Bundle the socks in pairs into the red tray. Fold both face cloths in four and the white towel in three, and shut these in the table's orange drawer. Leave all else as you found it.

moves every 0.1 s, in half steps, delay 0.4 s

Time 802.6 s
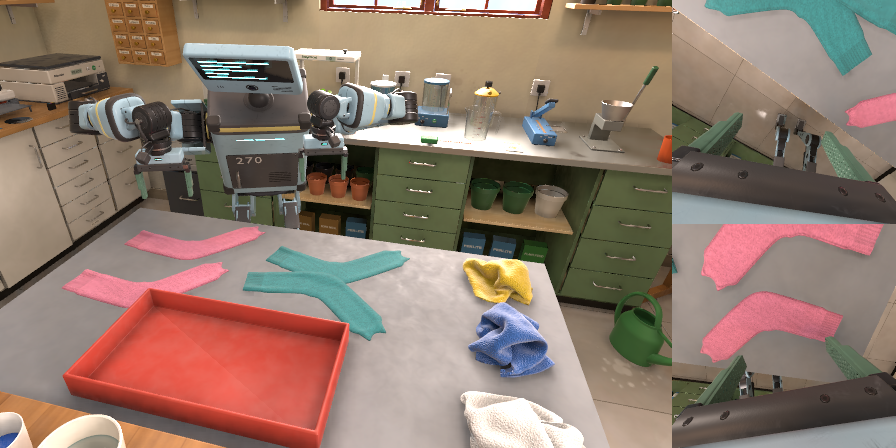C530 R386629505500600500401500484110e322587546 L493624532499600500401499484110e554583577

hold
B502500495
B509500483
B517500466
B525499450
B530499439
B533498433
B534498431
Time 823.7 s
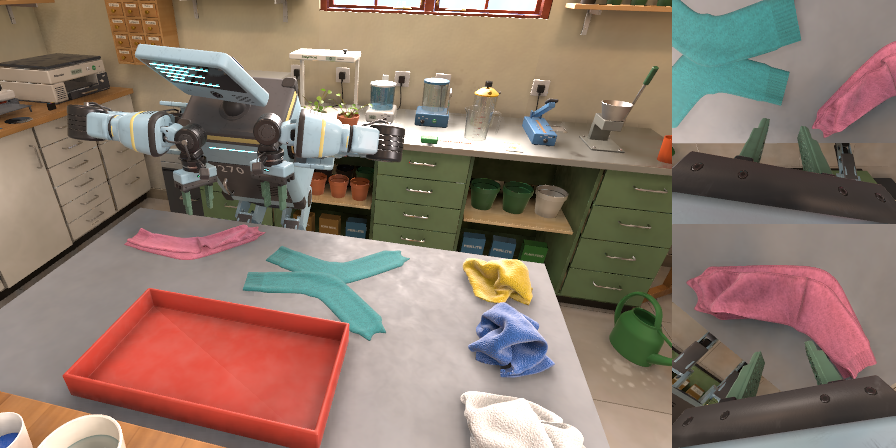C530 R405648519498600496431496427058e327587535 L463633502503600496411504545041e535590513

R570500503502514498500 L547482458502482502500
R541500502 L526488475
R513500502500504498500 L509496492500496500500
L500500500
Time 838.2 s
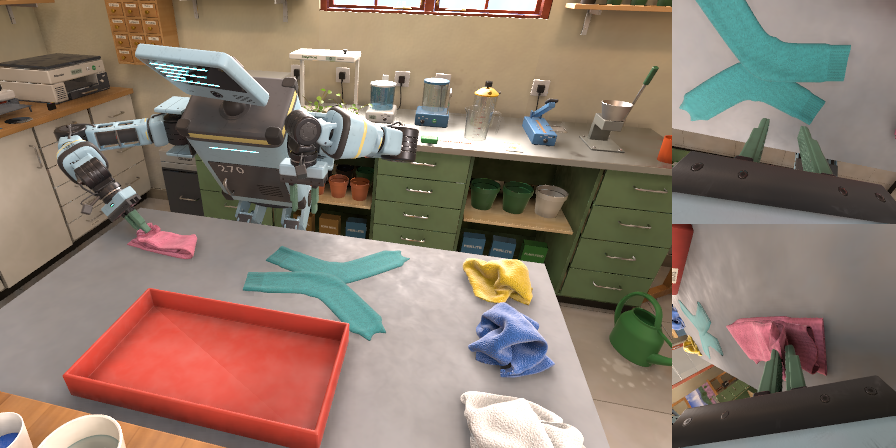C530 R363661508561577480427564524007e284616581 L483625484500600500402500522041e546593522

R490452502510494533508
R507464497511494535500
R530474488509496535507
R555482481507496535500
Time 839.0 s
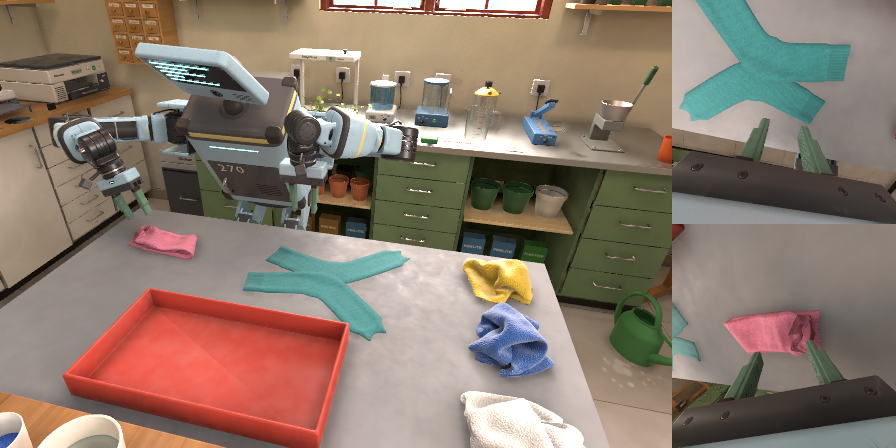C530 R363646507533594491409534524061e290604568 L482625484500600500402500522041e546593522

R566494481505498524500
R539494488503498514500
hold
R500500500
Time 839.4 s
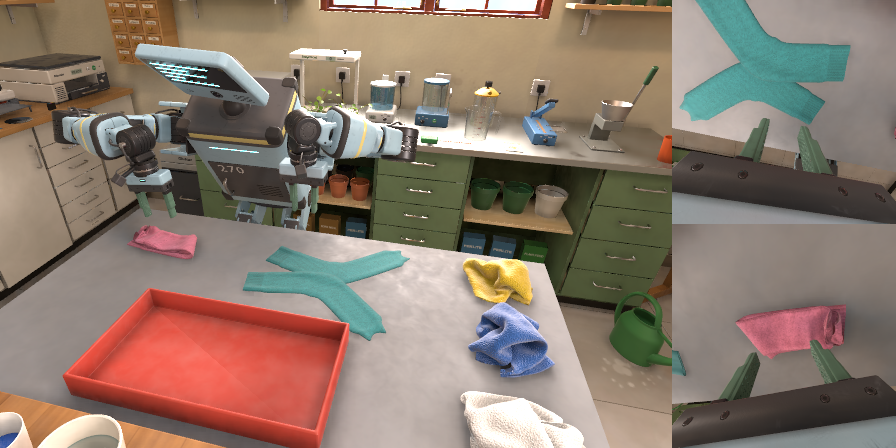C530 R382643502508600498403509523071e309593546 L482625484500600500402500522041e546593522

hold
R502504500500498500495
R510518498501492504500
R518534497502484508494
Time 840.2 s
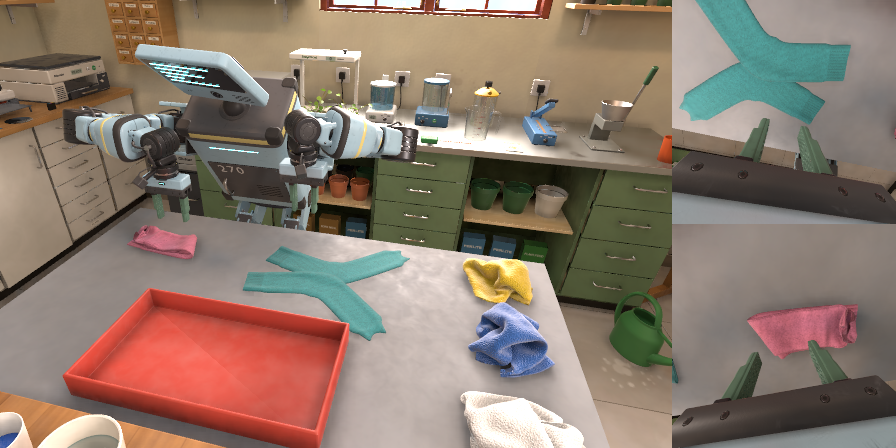C530 R390645500498600500402498518060e322590537 L482625484500600500402500522041e546593522

R507538497501492504500e515510491
R502534500
R500530500
R500528500
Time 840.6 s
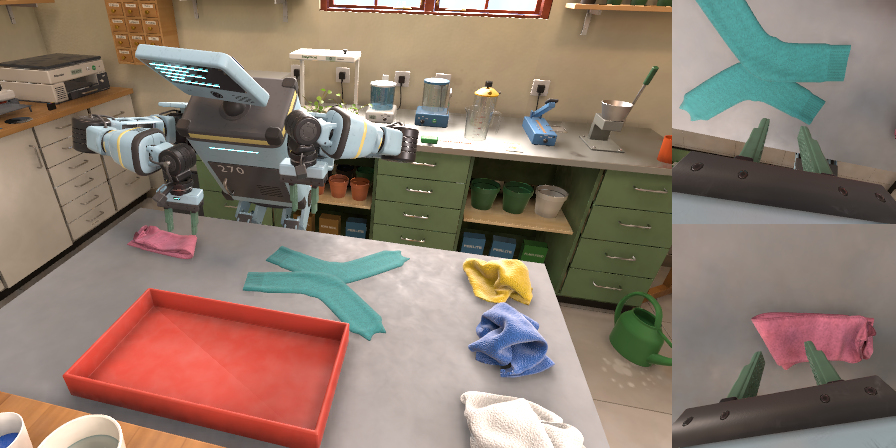C530 R394655499489599500401489503057e330594532 L483625484500600500402500522041e546593522

R502524500
R500522500
R500520500
R500518500
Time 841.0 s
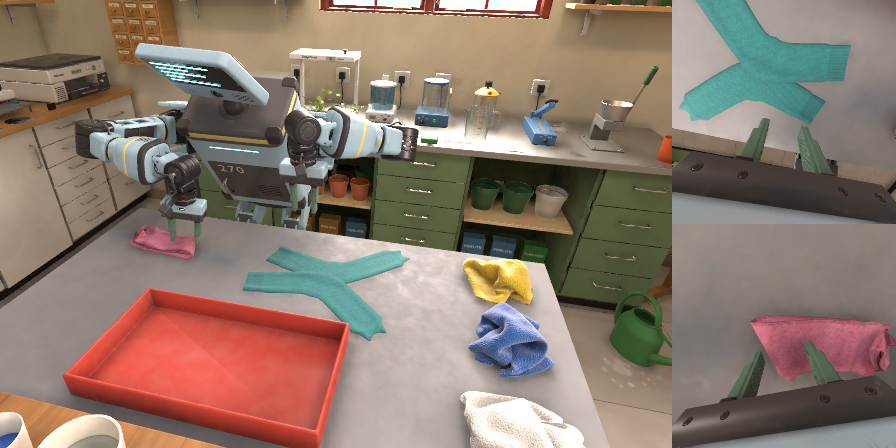C530 R395663498488599500401488501057e332597530 L482625484500600500402500522041e546593522

hold
hold
hold
hold
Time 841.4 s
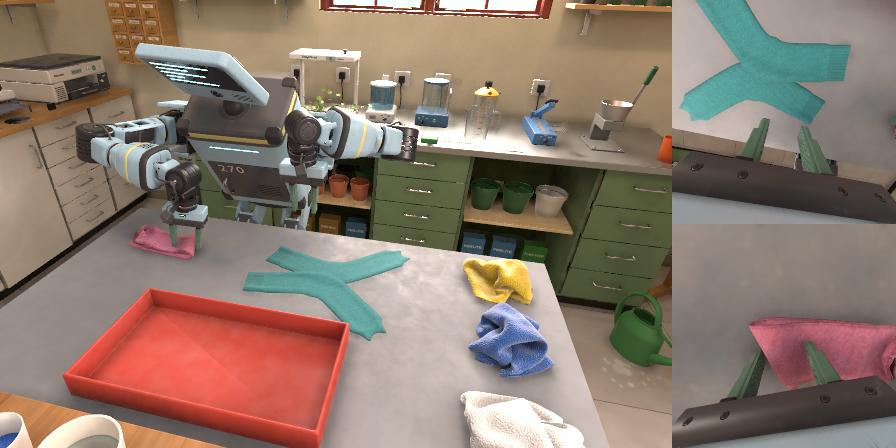C530 R395667498488599500401488501057e332599530 L482625484500600500402500522041e546593522

R500502500500500500493
hold
R500504500
hold
R502504500500500498490
hold
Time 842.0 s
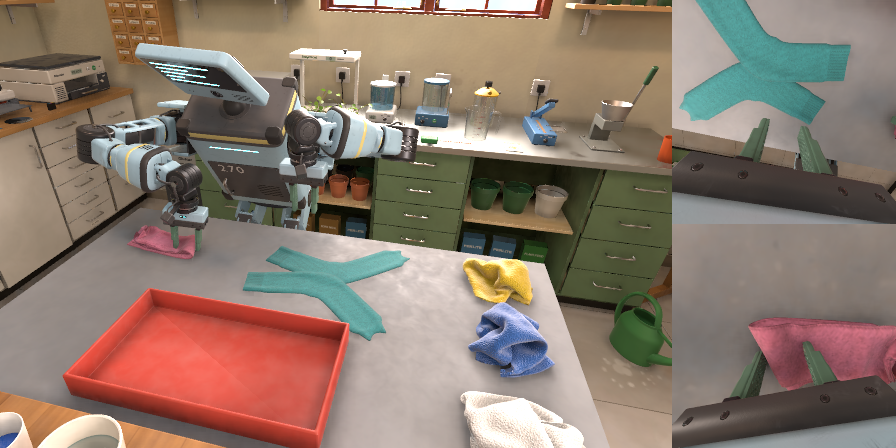C530 R395667498487599500401487501050e333600529 L482625484500600500402500522041e546593522

hold
hold
R502504500502500500490
R502506500502500500490
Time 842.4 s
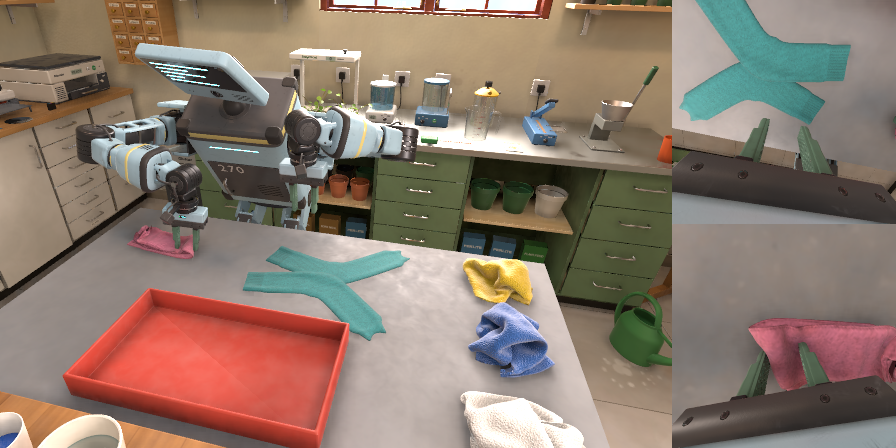C530 R395667498487599500401487501041e332600529 L482625484500600500402500522041e546593522

R502506502500500498500
R502506502
R502506500500500498490
hold
R504508501
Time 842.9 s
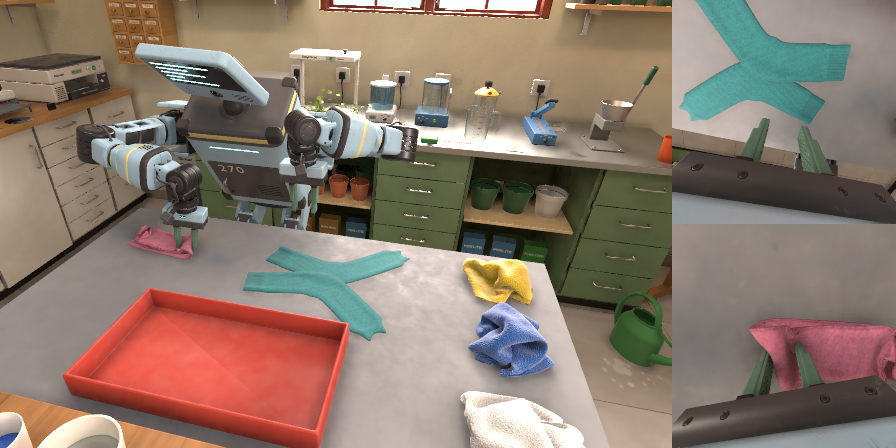C530 R395667498487599500401487501032e333600529 L482625484500600500402500522041e546593522

hold
R502508502502500498490
hold
R504510501
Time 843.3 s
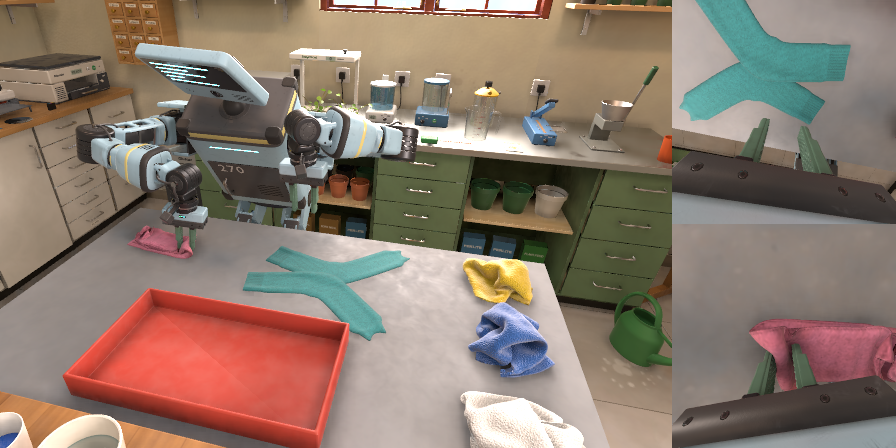C530 R395667498487599499401487502023e333600529 L482625484500600500402500522041e546593522

R504510501
R504510501502500498493
hold
R504512501500500498495
R504512501500500498495
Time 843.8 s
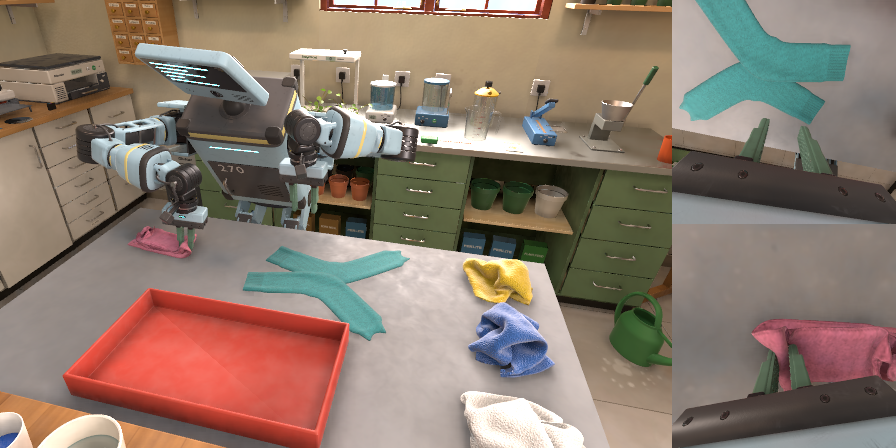C530 R395667498487599500401487502015e333600529 L482625484500600500402500522041e546593522

hold
hold
hold
hold
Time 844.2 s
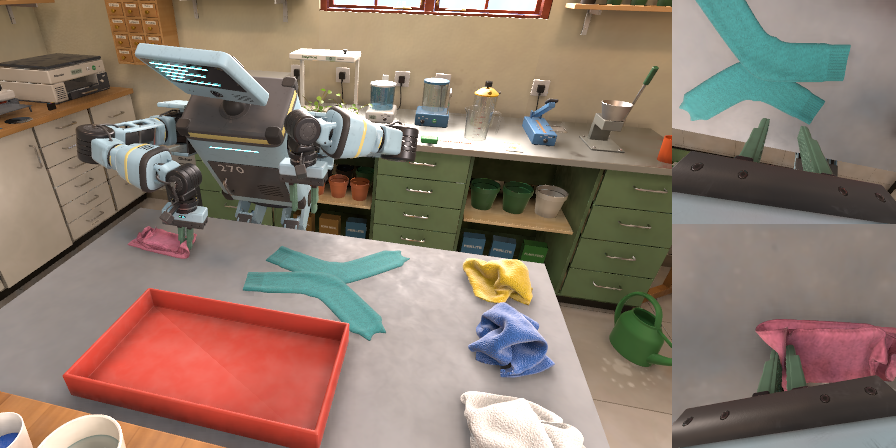C530 R395667498487599500401487502008e333600529 L482625485500600500402500522041e546593522

R499496504500502492500
R495480505501504485500
R491464504501504482500
R489454504499506482500e457482522
R487456505496506480500
R485462505498506478500
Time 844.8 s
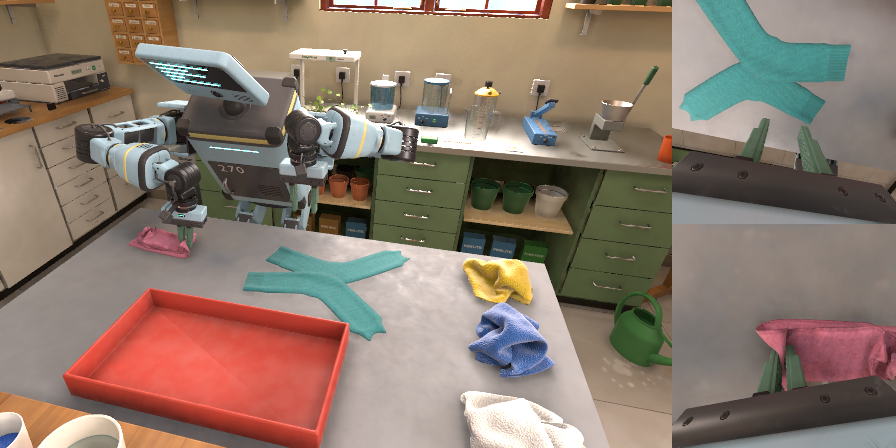C530 R394666498490600500401490503008e332600530 L483625484500600500402500522041e546593522

R483472505498508478500
R481482506495508476500
R479486506495508474500
R477486507494508471500
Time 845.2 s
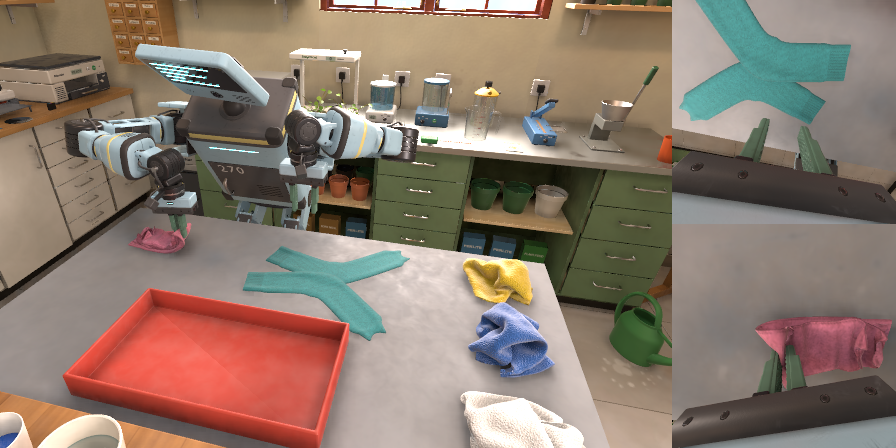C530 R392657499504600498400504507008e323598535 L483625484500600500402500522041e546593522

R475488509496510468500
R473490509496510468500
R471494510496508468500
R471496508494508469500e447526565
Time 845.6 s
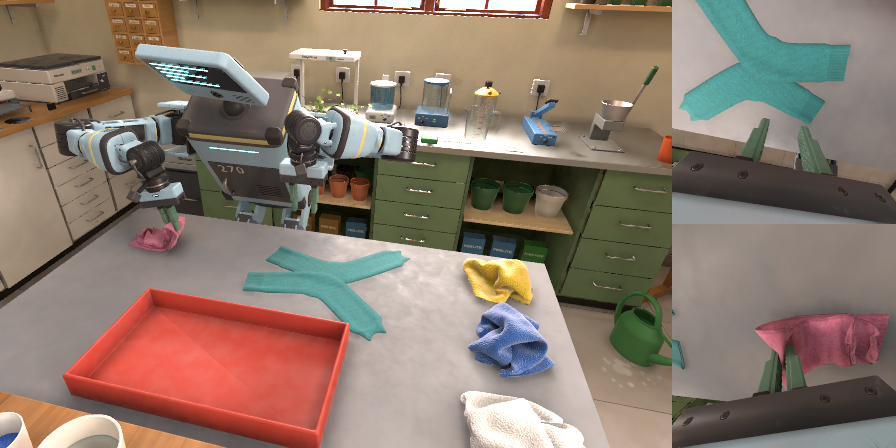C530 R388653501522597494403523512008e311600542 L482625484500600500402500522041e546593522

R473500507494508469500
R475504509496506468500
R475514509496504466500
R473522507493504465500
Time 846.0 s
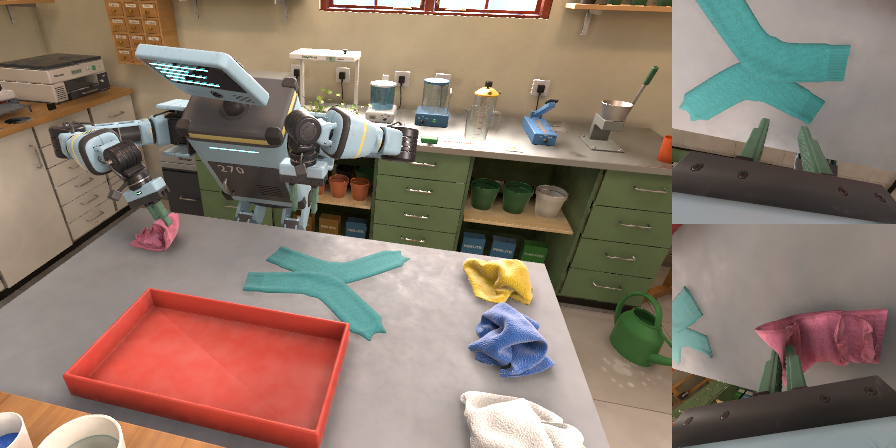C530 R382651502543589489412545517008e299607554 L482625484500600500402500522041e546593522

R473528509492504467500
R473530509492504469500
R477528507494504471500
R480524504495504474500
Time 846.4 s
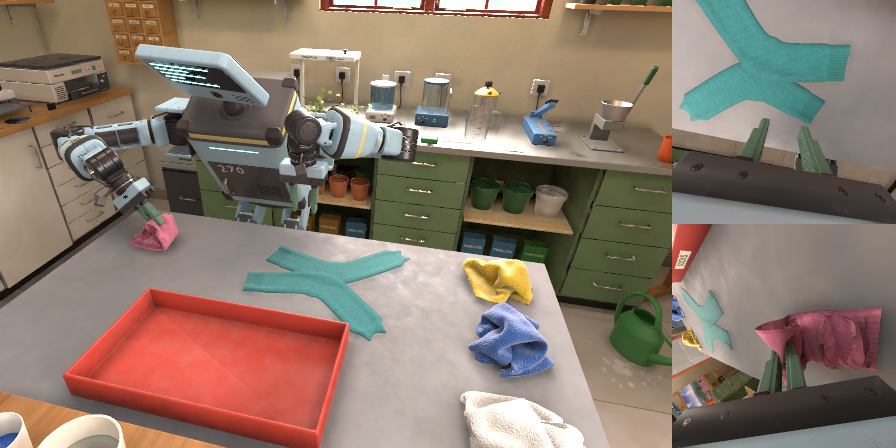C530 R376653504563576483426565519008e290614568 L482625484500600500402500522041e546593522

R488514502497502484500
R496506501499500496500
hold
hold
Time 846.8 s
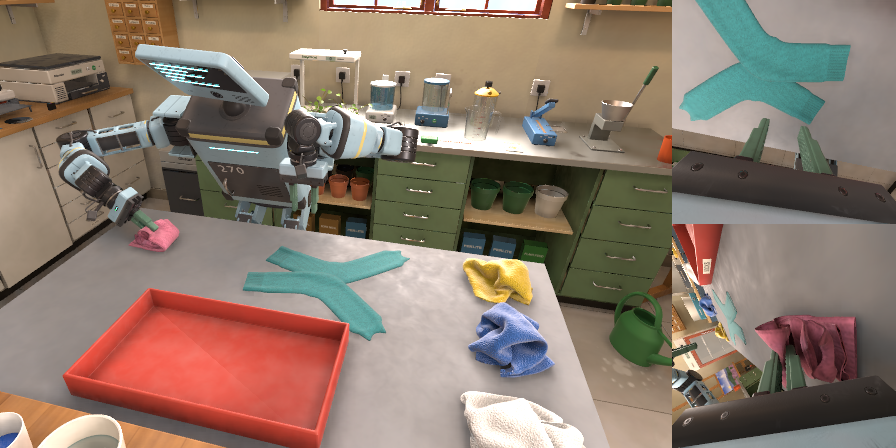C530 R370660506578557476445582517008e284623583 L482625484500600500402500522041e546593522

hold
hold
R498500500
R492496502500500498500
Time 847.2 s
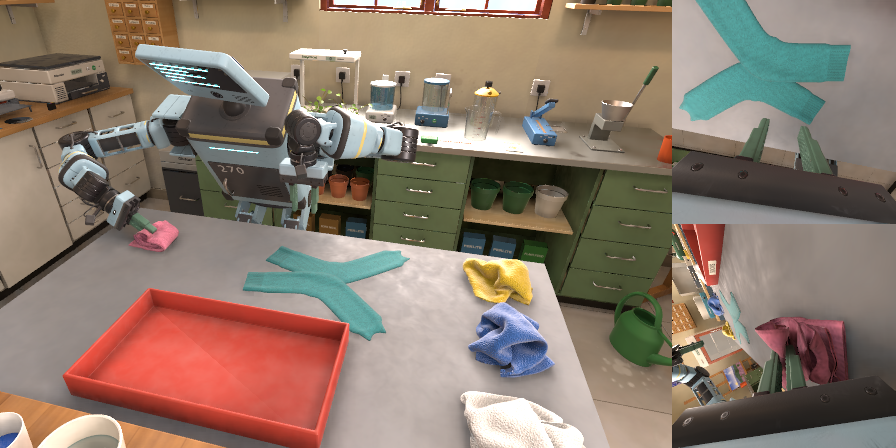C530 R369661506579556476446583516008e284624584 L482625484500600500402500522041e546593522

R485492505499500496500
R479490506499500496500
R477492507497500496500
R477496507499500494500
R479502506499500494500
R479508506
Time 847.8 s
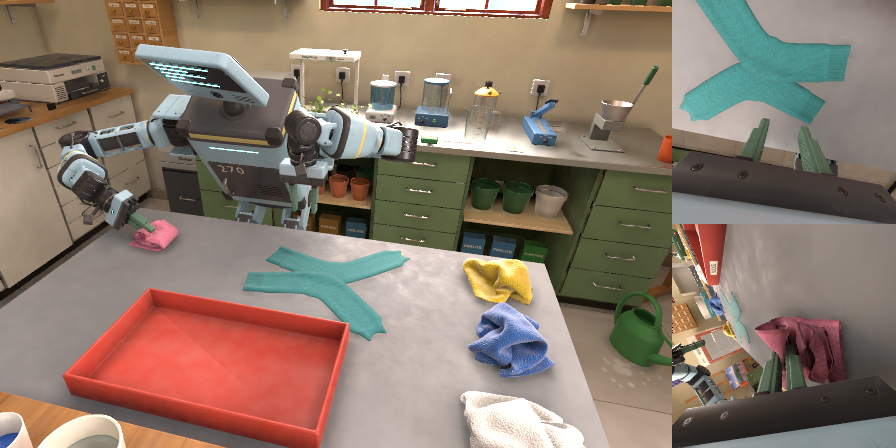C530 R367659507580555476448584516008e284624586 L482625484500600500402500522041e546593522

R479512506499500496500
R481512506499500496500
R483510507499500496500
R491506504
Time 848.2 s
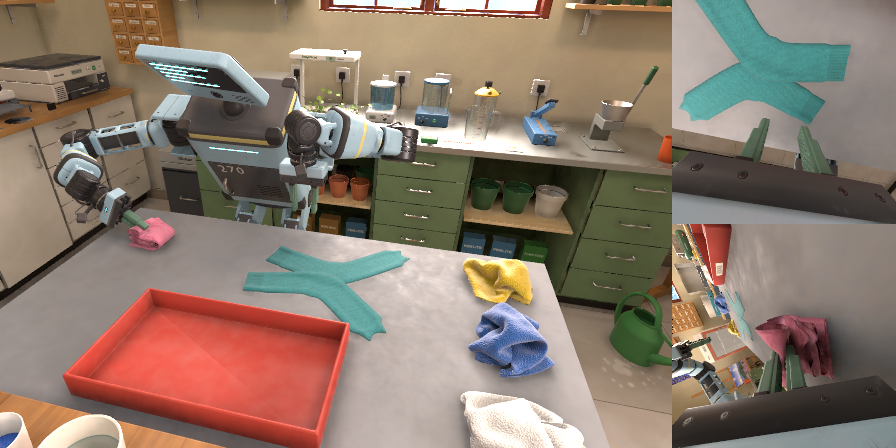C530 R363659508582552475450585515008e283624590 L482625484500600500402500522041e546593522

hold
hold
hold
hold
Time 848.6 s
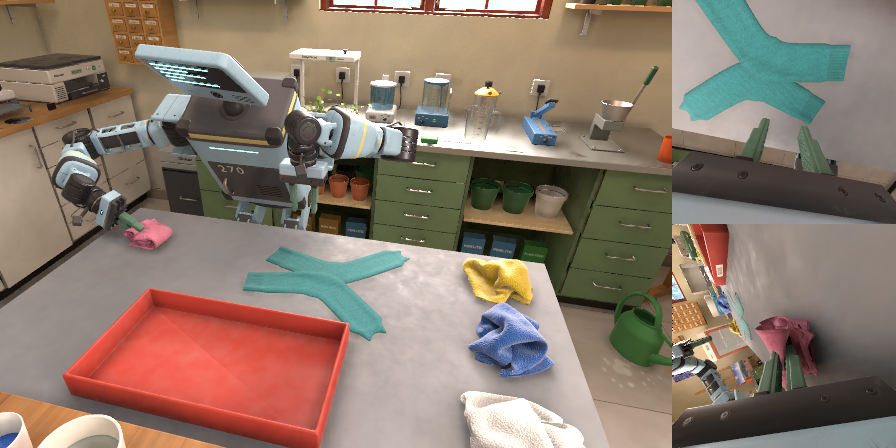C530 R358661510583550475452587515008e282624593 L482625484500600500402500522041e546593522

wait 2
R498498500500500500505
R498496500500500500513
R496494501
R496492501500500500508
R492488502500500502500
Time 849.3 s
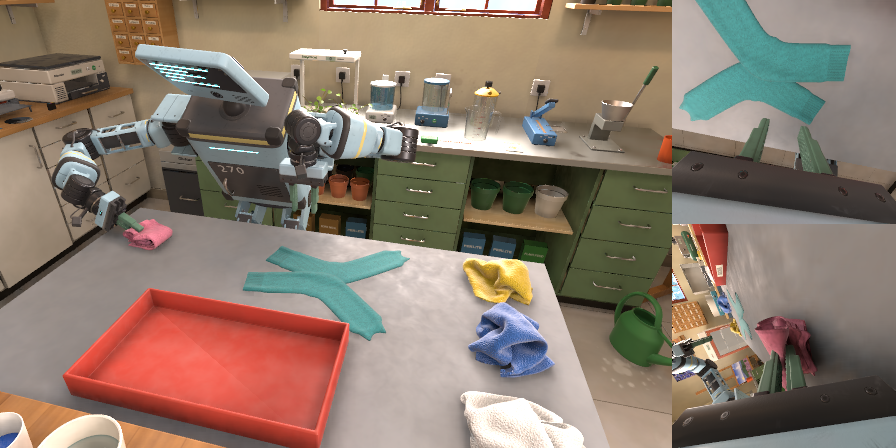C530 R358662509583550475452587515008e282625593 L482625484500600500402500522041e546593522

R487484505501500506506e497484507
R473476507502500512500e497474507
R463466509506500519506
R465464509509500525500
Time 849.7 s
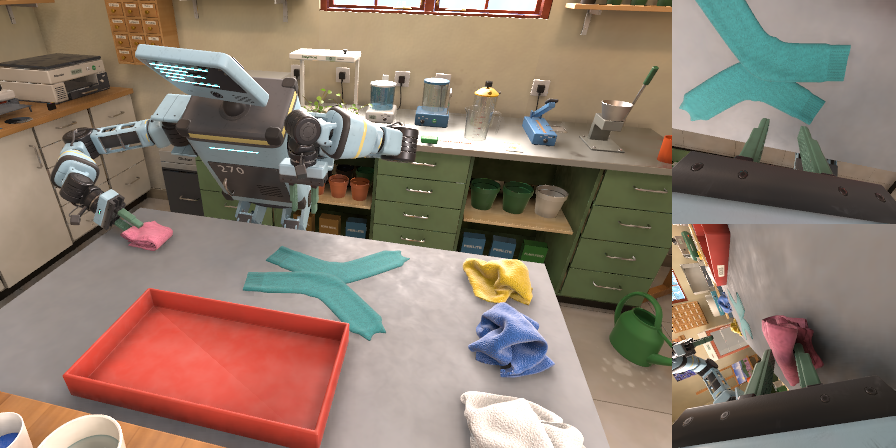C530 R358660510583550475452587515029e282624594 L482625484500600500402500522041e546593522

R475464507510500529509
R488468502508500529500
R499470496507500527508
R509472492510498529500
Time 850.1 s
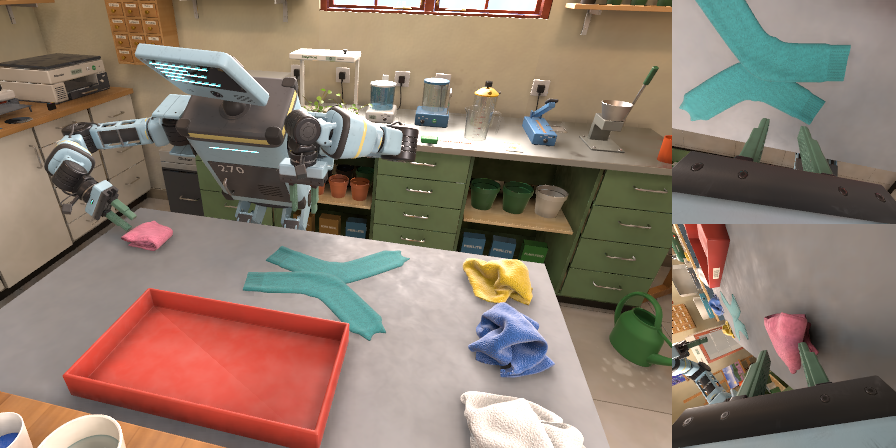C530 R352654511577559476443581517041e281619596 L482625484500600500402500522041e546593522

R512474489510498531510
R516474489508498531500
R518476488508500531510
R518478488508498533500
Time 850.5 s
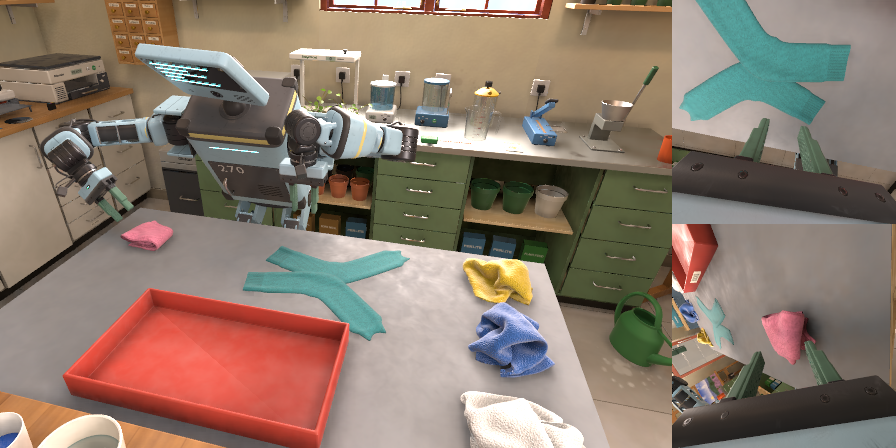C530 R350647511563575481428566522058e282615592 L482625484500600500402500522041e546593522

R520482486508498533510e529462431
R522486488508498533500
R521492492508498531512
R521504494508496531500
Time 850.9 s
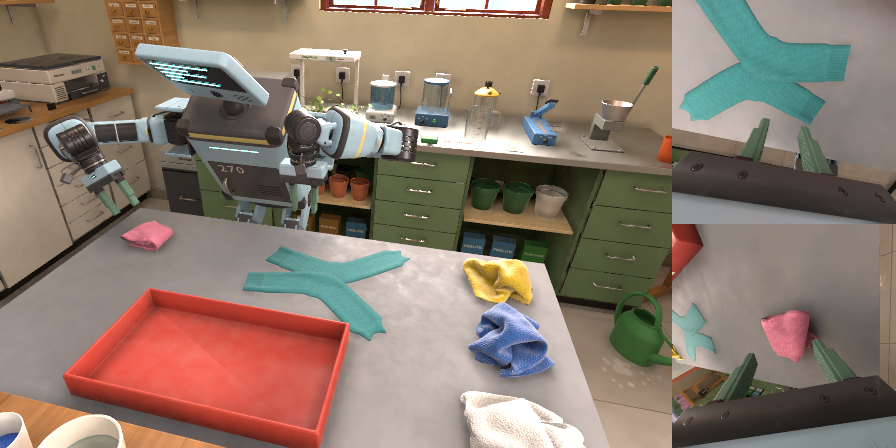C530 R353642509544589487415546525078e285611579 L482625484500600500402500522041e546593522

R522512496508496533510
R522520498508496531500
R520524498507496527500
R512518500503496516500
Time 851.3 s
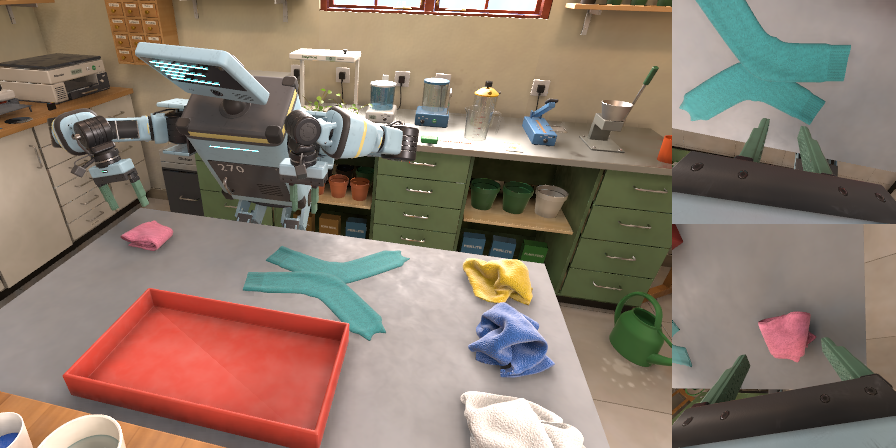C530 R358640506519598494405520525100e294602562 L482625484500600500402500522041e546593522

R504506501501498506500
hold
R500500500
hold
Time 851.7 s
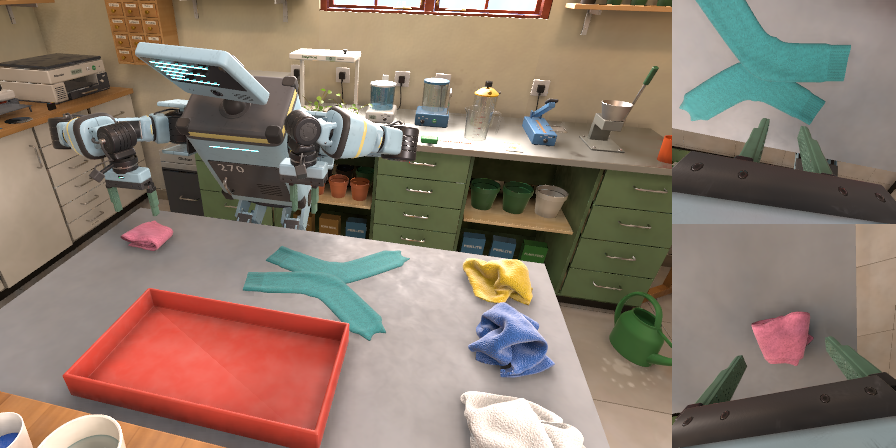C530 R362644506501600500403501522110e300600553 L483625484500600500402500522041e546593522

R500502500500490500500
R502504502500480500500
R502506502500474500500
R502506500500472500500
R500506500500470500500e500498500
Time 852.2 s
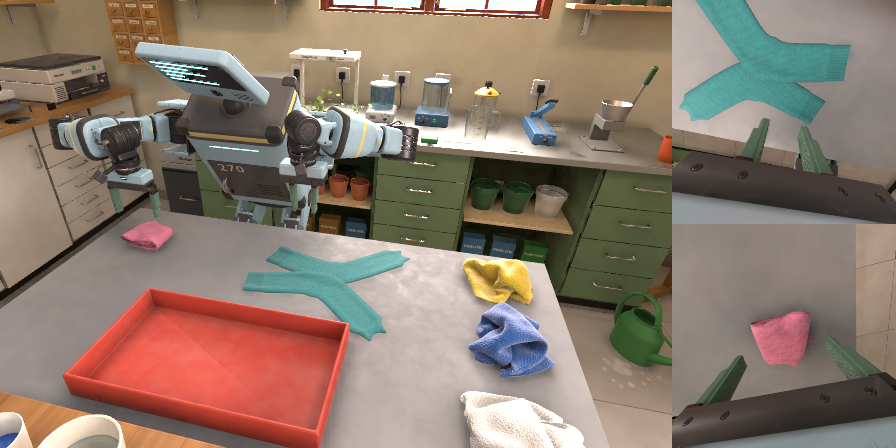C530 R362644506500600500402500522110e301600552 L482625484500600500402500522041e546593522

R500506502500468500500
R502504502500466500500
R502504502500464500500
R502506502500464500500
